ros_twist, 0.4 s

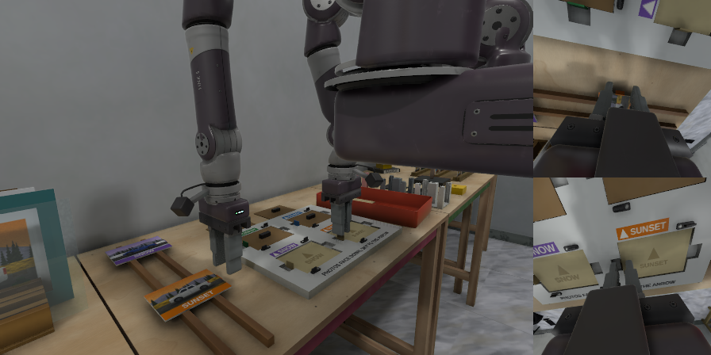R 282 -87 40, -1 -1 -100, -1 -100 1, 15. L 348 200 40, -1 0 -100, -100 1 1, 34. Base. Camera -60 475 300, 71 -67 -20, -69 -72 -3

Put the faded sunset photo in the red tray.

right_twist: {linear: {x: -0.001, y: 0.002, z: -0.025}, angular: {x: 0.00, y: 0.00, z: 0.00}}
right_gripper: {position: 0.015}
left_twist: {linear: {x: 0.000, y: 0.004, z: -0.039}, angular: {x: 0.00, y: 0.00, z: 0.00}}
left_gripper: {position: 0.034}
cmd_vel: {linear: {x: 0.000, y: 0.000}, angular: {z: 0.000}}
